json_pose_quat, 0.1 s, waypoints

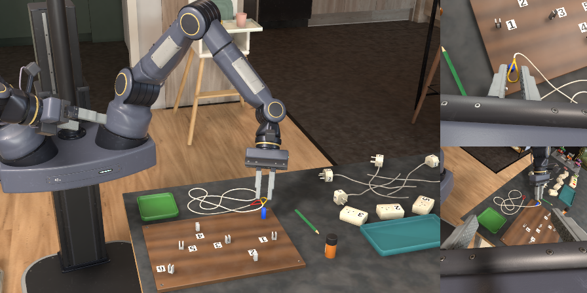R 465 -18 321, -22 87 -45, 81 42 41, 110. L 538 403 71, 52 -31 -79, -51 -86 0, 19. Camera 1646 -183 849, -82 34 -45, 38 92 1
{"right": {"position": [0.465, -0.018, 0.321], "rotation": [0.325, -0.349, -0.776, -0.413], "gripper": 0.110}, "left": {"position": [0.538, 0.403, 0.071], "rotation": [0.085, 0.913, -0.252, 0.309], "gripper": 0.019}}

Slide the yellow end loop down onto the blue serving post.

{"right": {"position": [0.465, -0.019, 0.321], "rotation": [0.325, -0.348, -0.776, -0.413]}, "left": {"position": [0.557, 0.396, 0.066], "rotation": [0.091, 0.906, -0.271, 0.312], "gripper": 0.014}}
